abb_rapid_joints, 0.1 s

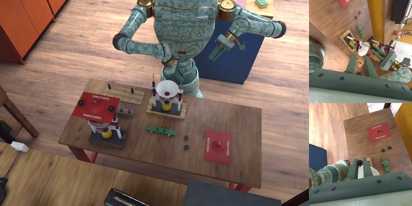R joints 92 25 -70 92 -113 91 -43, 525 -1 335, 8 54 -84, 99 -15 0, 15. L joints 89 65 -56 134 117 -82 -49, 425 156 398, 41 -56 -72, 43 -58 69, 24. Torso joints 305. Base. Camera 1405 -39 1365, -56 -8 -82, -9 100 -3
T_ROB_R: MoveAbsJ [92.3,25.3,-69.6,92.0,-112.9,90.5,-43.1], vmax, fine, tool0;
T_ROB_R: g_MoveTo 14.7;
T_ROB_L: MoveAbsJ [89.4,64.7,-55.7,133.8,116.9,-82.1,-49.0], vmax, fine, tool0;
T_ROB_L: g_MoveTo 24.1;
Set_torso [305.3];
Set_base [0.0,0.0,0.0];

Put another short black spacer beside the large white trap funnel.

T_ROB_R: MoveAbsJ [88.2,25.7,-71.7,93.2,-115.1,87.2,-42.3], vmax, fine, tool0;
T_ROB_R: g_MoveTo 9.6;
T_ROB_L: MoveAbsJ [89.6,64.8,-55.7,133.9,117.0,-82.2,-48.8], vmax, fine, tool0;
